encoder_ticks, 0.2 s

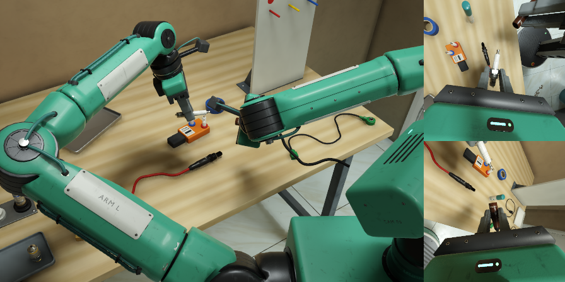R joints 125 -9 -99 98 -104 82 -149, 511 201 997, 73 5 -68, 67 -21 71, 18. L joints -43 120 56 99 129 -86 -48, 540 338 1007, -3 -32 -95, -99 -14 8, 23. Torso joints 457. Camera -272 295 1673, 73 -1 -68, -1 -100 0
3468,1946,921,3162,861,2979,349,18,1557,3414,2690,3172,3518,1066,1506,23,457

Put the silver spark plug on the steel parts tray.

3470,1977,926,3199,825,2928,293,0,1549,3433,2704,3183,3536,1056,1456,0,457
